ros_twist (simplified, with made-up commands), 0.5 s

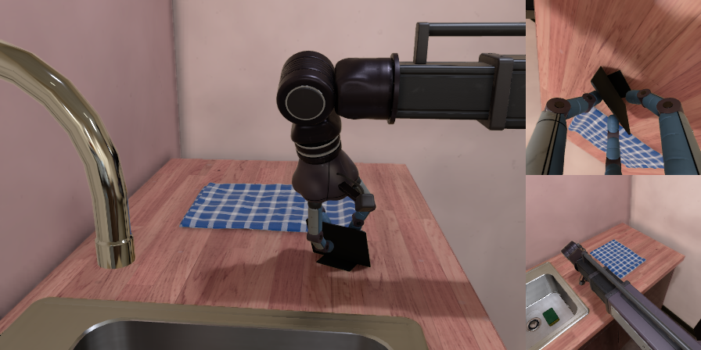R 349 -491 59, -39 -11 -91, 67 -71 -20, 38, tips 0 -26 147, 24 14 146, -23 13 147. Camera 896 -37 369, -63 -71 -30, -75 66 -1

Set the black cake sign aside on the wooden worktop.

twist: {linear: {x: 0.000, y: 0.000, z: 0.000}, angular: {x: 0.00, y: 0.00, z: 0.00}}
gripper: {position: 0.019}
thumb: {thumb_x: 0.000, thumb_y: 0.018, thumb_z: 0.000}
index: {index_x: -0.010, index_y: -0.005, index_z: 0.002}
middle: {middle_x: 0.014, middle_y: -0.008, middle_z: 0.000}
